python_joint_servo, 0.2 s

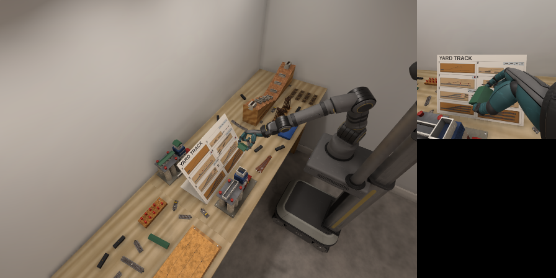R joints -74 14 -34 107 -6 4 78, 466 385 253, 13 73 -67, 98 -18 0, 26, tips 12 13 105, 12 64 105, 5 38 53. Torso joints 571. Base. Camera 156 980 1091, 44 -48 -76, -80 -60 -8
arm.servo_j([-1.283, 0.251, -0.597, 1.865, -0.109, 0.070, 1.357])
arm.gripper.move(0.026)
arm.move_thumb(0.012, 0.013, 0.105)
arm.move_index(0.012, 0.064, 0.105)
arm.move_middle(0.005, 0.038, 0.053)
torso.move(0.571)
base.move(0.000, 0.000, 0.000)

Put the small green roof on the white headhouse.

arm.servo_j([-1.263, 0.280, -0.531, 1.834, -0.096, 0.067, 1.343])
arm.gripper.move(0.010)
arm.move_thumb(0.013, 0.025, 0.103)
arm.move_index(0.014, 0.052, 0.103)
arm.move_middle(0.005, 0.037, 0.054)
